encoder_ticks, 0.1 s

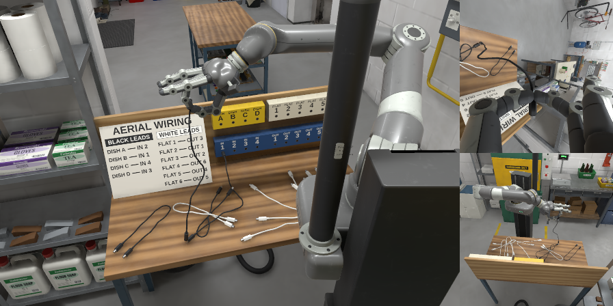R joints 25 69 106 120 -63 48 -29, 312 483 464, -26 76 -60, -19 57 80, 0, tips 0 -16 159, 30 101 175, 0 4 161, -30 95 176. Torso joints 882. Base. Camera -558 301 944, 80 7 -59, 5 -100 -4
2337,2837,3252,3408,1330,2591,1713,0,0,-16,159,30,101,175,0,4,161,-30,95,176,882,0,0,2048

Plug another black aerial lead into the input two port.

2364,2892,3195,3418,1307,2583,1652,0,0,-2,150,30,108,170,0,-17,145,-30,94,177,883,0,0,2048
